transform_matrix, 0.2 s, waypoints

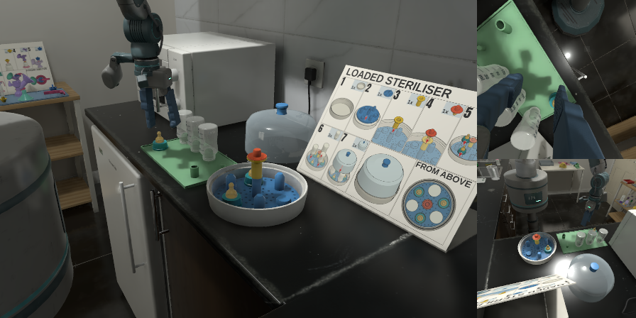R 541 254 110, 0 -1 -100, -49 87 0, 57. Camera -10 -641 458, 64 65 -41, 71 -70 -1
matrix: -0.870 -0.493 -0.003 0.541 -0.493 0.870 -0.007 0.254 0.006 -0.005 -1.000 0.110; gripper: 0.057

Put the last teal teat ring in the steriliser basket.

matrix: -0.809 -0.588 0.004 0.559 -0.588 0.809 -0.003 0.304 -0.001 -0.004 -1.000 0.102
